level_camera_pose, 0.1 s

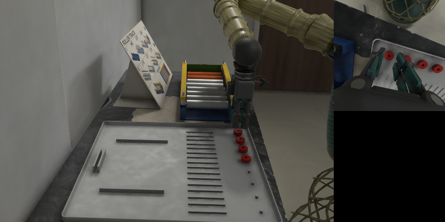R 242 515 1073, -1 100 0, -4 0 -100, 32. Base. Camera 1335, 0 41 91, 100 -1 0
R560629518499600500496500400032 B500500500

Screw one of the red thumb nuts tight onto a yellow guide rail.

R560633518499600500496500400042
